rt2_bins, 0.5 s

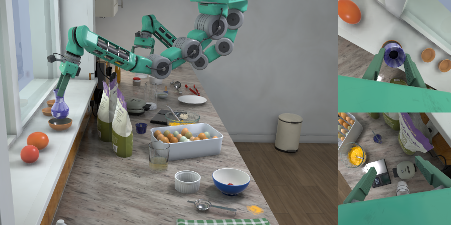R 476 -20 343, -1 50 -87, 100 5 1, 104. L 450 793 350, 27 26 -93, 69 -73 0, 47. Base. Camera -509 2079 810, 33 -89 -32, -93 -37 4

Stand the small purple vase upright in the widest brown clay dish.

0 128 128 128 128 128 128 0 128 129 109 128 128 128 162 128 128 128
